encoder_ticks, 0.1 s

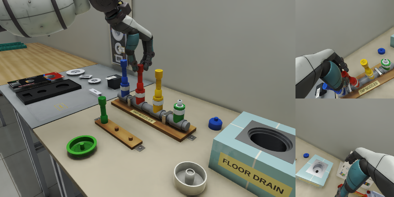R joints 153 31 -78 105 83 -98 72, 694 0 356, 0 0 -100, 100 0 0, 119, tips 21 -14 152, 30 130 154, 6 130 155. L joints 8 100 42 103 85 -68 28, 708 550 189, 0 0 -100, -99 -11 0, 17, tips 22 -40 152, 35 -77 154, 8 -78 154. Torso joints 277. Base. Camera 311 22 379, 57 69 -43, 77 -64 0
3785,2401,1157,3240,2989,931,2872,119,21,-14,152,30,130,154,6,130,155,2140,3190,2530,3225,3019,1273,2371,17,22,-40,152,35,-77,154,8,-78,154,277,0,0,2048

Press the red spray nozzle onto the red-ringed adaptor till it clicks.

3784,2401,1157,3241,2989,931,2872,119,21,-14,152,30,130,154,6,130,155,2140,3191,2530,3225,3019,1271,2371,19,22,-40,151,35,-80,154,8,-80,154,277,0,0,2048
